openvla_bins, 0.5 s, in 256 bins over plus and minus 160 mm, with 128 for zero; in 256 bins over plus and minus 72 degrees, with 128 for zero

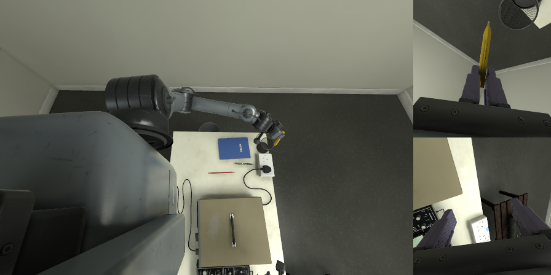R 288 535 558, 48 30 82, 87 -21 -44, 94. L 389 -15 791, 72 25 65, -31 -73 61, 13. Base. Camera 990, 0 -36 -93

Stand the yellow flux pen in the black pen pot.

128 128 128 128 128 128 255 135 132 153 158 143 155 0 128 128 128
